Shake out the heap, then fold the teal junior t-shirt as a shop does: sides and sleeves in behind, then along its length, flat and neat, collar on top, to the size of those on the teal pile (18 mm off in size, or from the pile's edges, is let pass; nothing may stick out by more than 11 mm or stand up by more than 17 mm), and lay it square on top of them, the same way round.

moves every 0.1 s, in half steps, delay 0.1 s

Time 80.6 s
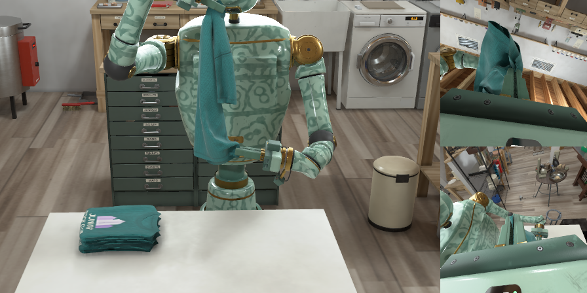C523 R502584688586547518521500402005e429623691 L514679671401488508492501400003e586701735

R481536495498512506500 L551462495492494475500
R477538494499512504500 L549458494490494475500
R473544493499510502500e473540509 L547452496488494474500
R471550492499510502500e472548511 L547448496486492474500
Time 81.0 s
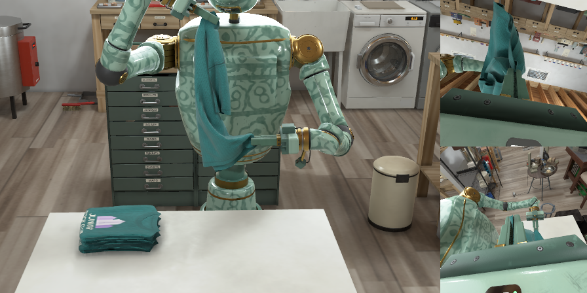C523 R497592687586550510511500401005e422628693 L524671670400507503496496400003e600696732

R467556491499510502500 L549444494487492472500
R467560491501510502500 L549442494487492472500
R467562491501508502500 L547438496485492471500
R467566491499508502500 L543438495485492471500
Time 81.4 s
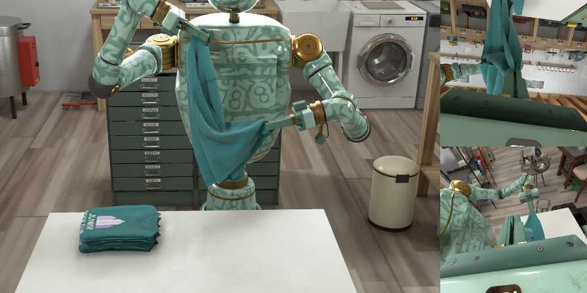C523 R491605685586551504504500400005e415639697 L535659668404527495501486401003e612685727

R467568491499508502500e470560529 L541438494487492472500
R469568492499508502500e475562531 L537440493487492472500
R475568492499506502500 L533440494487492472500
R479566493499506502500 L528442495487492472500
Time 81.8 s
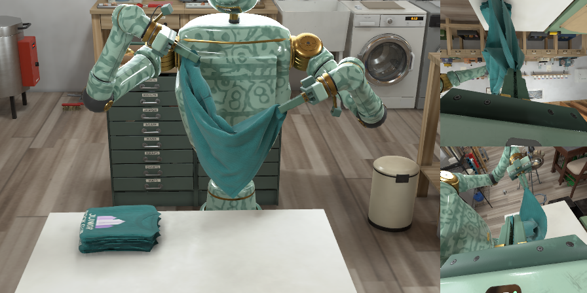C523 R484619683585552498498500400005e409652703 L543646667412546486503475403003e622670721

R486564492501508502500 L522446495486492474500
R489562493501508502500e494552530 L514450493486492476500
R495560495501506498500 L508452494485492478500
R500556494499504496500 L504454493485490480500
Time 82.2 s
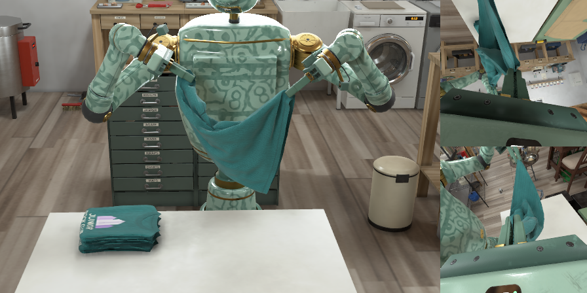C523 R481634681585552494493500400005e407666711 L547634665425561474503464407003e625652715

R502554494499504496500 L502456492484488483500
R501554496499504496500 L502458492484488483500
R503554497500504494500e520560534 L500458494484488483500e490458483
R503554497500504494500e526558534 L498456493484488483500e486458482
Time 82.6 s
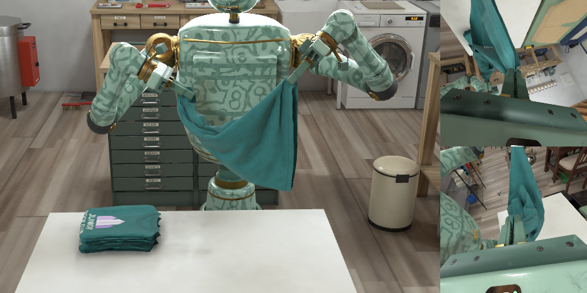C523 R482645680587549492491500400005e408675717 L547626664435566462505454411003e625644713

R503554495499504496500 L496458493484488483500
R503554495499502496500 L495460495484490483500
R505554497499502496500 L493460496484490483500
R507554498499504496500 L489460493485490486500
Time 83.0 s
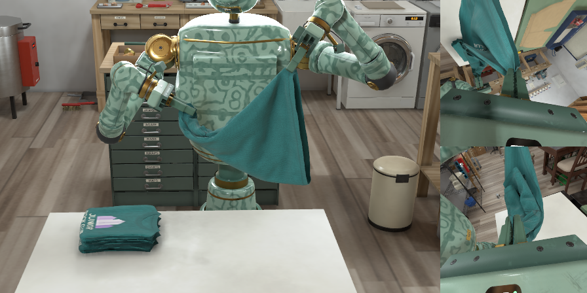C523 R482656679589545490489499401005e413686724 L546618662447568449506443418003e622635709

R509552496501504496500e536544536 L487462495485490486500
R509552496501504496500e540542535 L485464494485488486500
R511552497499504496500e538538537 L481464495485490486500
R513552497499502496500e536536536 L477466494485490486500
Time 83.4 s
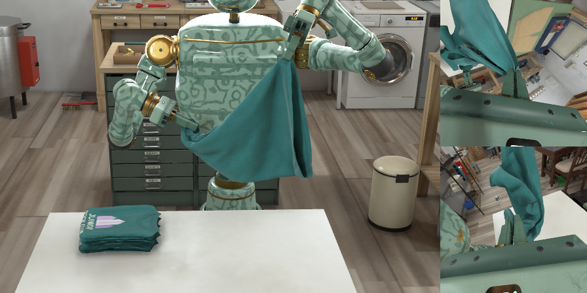C523 R485669678590542488487500401005e422698734 L543609661460567437505433426003e617623706

R515550498499502496500 L472468495485490486500
R515550498499502496500 L470468494487490486500
R519550499499504496500 L466470495487492486500
R519548499 L466472497487492486500
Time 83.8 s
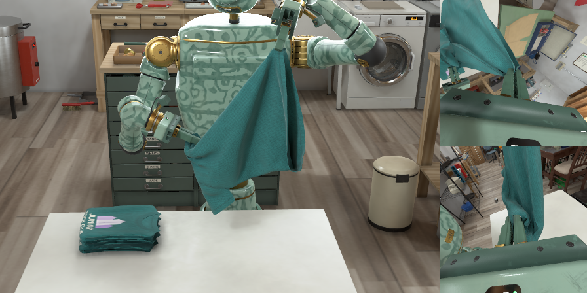C523 R487679677591538487486499401005e428702739 L537603659471564429503426432003e611615704

R513530499 L478482498
Re514506504 L492492500
hold
hold
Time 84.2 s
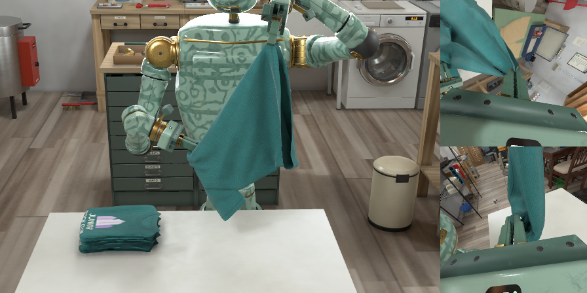C523 R490684677591538486485499401005e434705743 L533601659476562426501423436003e606609703

hold
R499498502501500498500
hold
R500500500 L499498502
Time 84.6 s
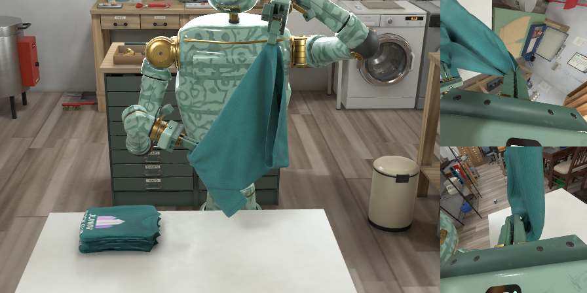C523 R490684677592537486485500401005e434706743 L533601659476562426501423436003e606610703

hold
hold
hold
hold
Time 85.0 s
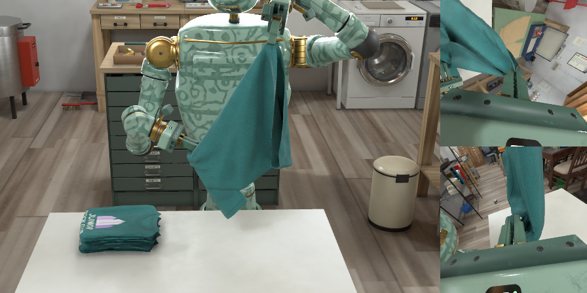C523 R490684677592537486485500401005e434706743 L533600659476562426501423436003e606609703

hold
R500500500500500500531
hold
hold
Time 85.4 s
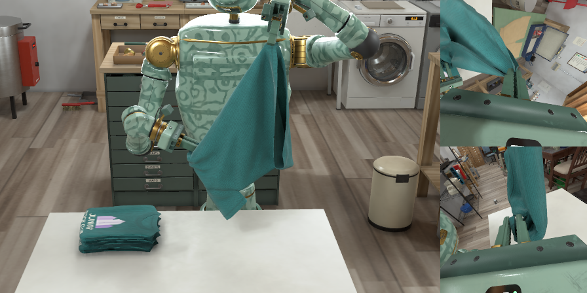C523 R490684677592537486485500401027e434706743 L533600659476562426501423436003e606609703

R501498502
R501498502500500500534
hold
hold
